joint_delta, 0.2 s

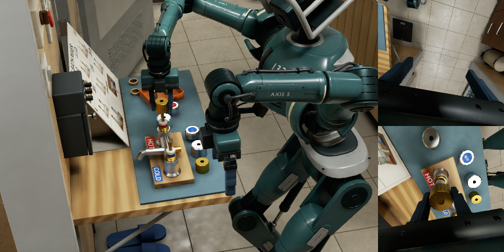R joints 107 39 -100 109 102 -86 -12, 424 -134 170, 1 0 -100, -99 16 -1, 42. L joints -2 135 7 81 134 -99 -1, 372 466 395, 0 0 -100, 0 100 0, 110. Torso joints 347. Base. Camera 601 1456 1263, -13 -80 -59, -98 19 -4

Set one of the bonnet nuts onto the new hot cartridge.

R485502493505484512504490 L499500500500500500500500 B500500500
